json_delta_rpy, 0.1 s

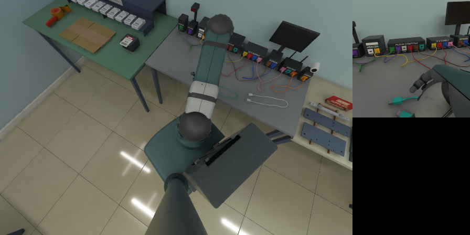R 403 -390 75, 69 -6 -72, -9 -100 0, 39, tips 16 10 124, 16 84 125, 7 44 75. Base. Head -38 69. Camera -15 139 903, 29 -22 -93, -61 -79 0

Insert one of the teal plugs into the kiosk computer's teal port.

{"arm": {"position": {"x": -1.1, "y": -0.5, "z": 0.1}, "rotation": {"roll": 0.0, "pitch": -0.3, "yaw": -0.3}, "grip": 0.24, "thumb": {"thumb_x": 0.0, "thumb_y": 1.8, "thumb_z": -0.2}, "index": {"index_x": 0.0, "index_y": -3.8, "index_z": -0.3}}}
